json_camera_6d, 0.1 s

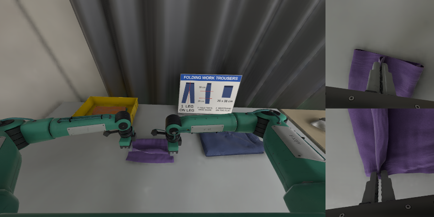R 48 242 606, 0 82 57, -1 -57 82, 7. L -185 228 629, 0 83 56, -1 -56 83, 2. Base. Head 0 42. Camera 628, 0 -74 -67
{"right": {"position": [0.048, 0.242, 0.606], "rotation": [-1.000, 0.011, -0.009, -0.013, -0.573, 0.819], "gripper": 0.007}, "left": {"position": [-0.185, 0.228, 0.629], "rotation": [-1.000, 0.006, -0.005, -0.008, -0.563, 0.827], "gripper": 0.002}, "base": [0.000, 0.000, 0.000], "head": [-0.001, 0.733]}

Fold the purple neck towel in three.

{"right": {"position": [0.048, 0.251, 0.610], "rotation": [-1.000, 0.011, -0.009, -0.013, -0.565, 0.825], "gripper": 0.004}, "left": {"position": [-0.186, 0.234, 0.632], "rotation": [-1.000, 0.007, -0.005, -0.008, -0.558, 0.830], "gripper": 0.000}, "base": [0.000, 0.000, 0.000], "head": [-0.002, 0.733]}
